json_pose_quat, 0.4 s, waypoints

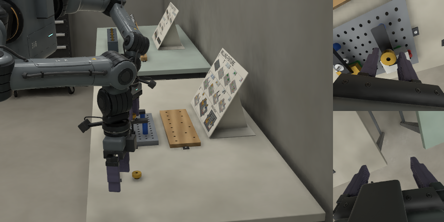R 401 -355 199, 0 0 -100, 0 -100 0, 94. L 289 318 104, 0 0 -100, -29 -96 0, 42. Base. Camera 685 -1424 793, -14 92 -35, 99 14 -2
{"right": {"position": [0.401, -0.355, 0.199], "rotation": [0.000, 1.000, 0.000, 0.000], "gripper": 0.094}, "left": {"position": [0.289, 0.318, 0.104], "rotation": [0.001, 0.989, -0.147, 0.002], "gripper": 0.042}, "base": [0.000, 0.000, 0.000]}

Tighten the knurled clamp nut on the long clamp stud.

{"right": {"position": [0.401, -0.355, 0.200]}, "left": {"position": [0.289, 0.318, 0.105], "rotation": [0.002, 0.951, 0.308, 0.000]}}
